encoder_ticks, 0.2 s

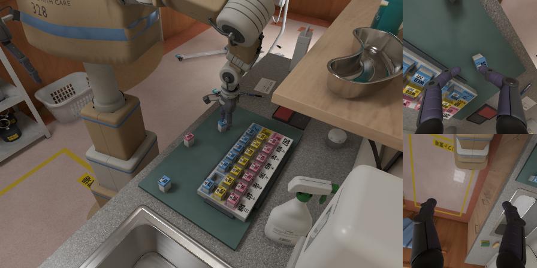R joints 116 -6 -89 100 -84 25 107, 283 -12 1274, 0 0 -100, 0 100 0, 126, tips 0 -74 146, 0 74 147. L joints 97 64 136 122 34 -17 130, -34 491 998, -12 -8 -99, -84 -52 14, 34, tips 0 25 146, 0 -25 147. Torso joints 741. Base. Camera 671 660 1640, -67 -25 -70, -35 94 1
3371,1983,1039,3185,1096,2337,3270,126,0,-74,146,0,74,147,3156,2776,3600,3439,2433,1852,3524,34,0,25,146,0,-25,147,741,0,0,2048

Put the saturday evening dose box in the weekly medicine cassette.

3369,1983,1037,3184,1097,2336,3269,126,0,-74,146,0,74,147,3180,2874,3573,3424,2440,1870,3619,34,0,25,146,0,-25,147,742,0,0,2048
